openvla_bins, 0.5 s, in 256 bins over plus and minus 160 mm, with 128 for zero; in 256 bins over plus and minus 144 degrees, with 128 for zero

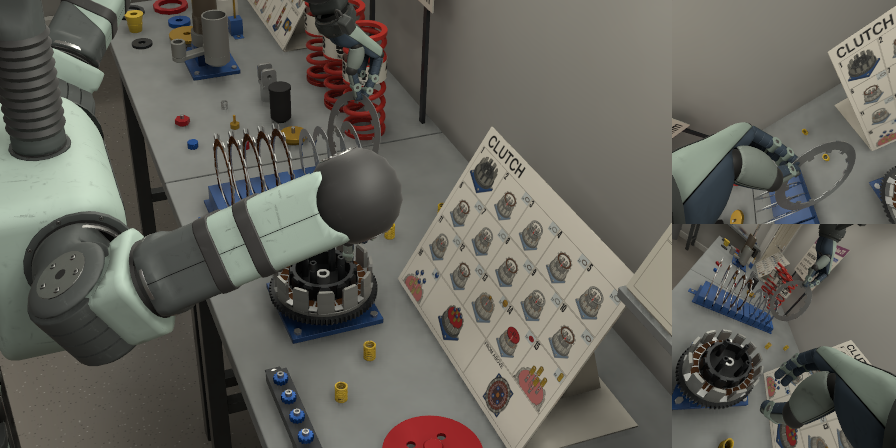R 27 30 1468, -7 71 70, 35 -64 69, 30, tips 13 18 104, 20 60 105, 5 61 105, -8 34 56. L 40 -210 1658, -9 94 32, -80 12 -58, 0, tips 13 -34 104, 20 -42 105, 5 -42 104, -9 -36 47. Base. Camera 1054, -1 -82 -57

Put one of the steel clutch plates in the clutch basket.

128 128 128 128 128 128 93 128 128 128 128 128 128 128 128 128 128 128 128 100 154 108 116 114 126 0 128 128 128 128 128 128 128 128 128 128 128 128 128 128 128
